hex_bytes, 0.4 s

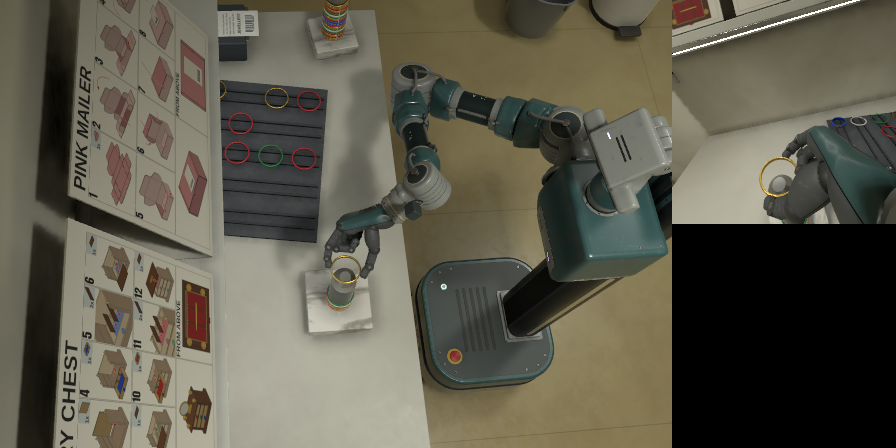R 119 1283 418, -20 65 -74, -97 0 26, 37, tips 16 10 124, 15 81 126, 6 44 67, -10 41 60, -21 40 55. Base. Camera 1514, 7 93 37, 100 -8 0

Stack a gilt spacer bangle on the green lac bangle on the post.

7EE7D5859800800800C5D7EC800802800800800800800800800800800800800800800800800
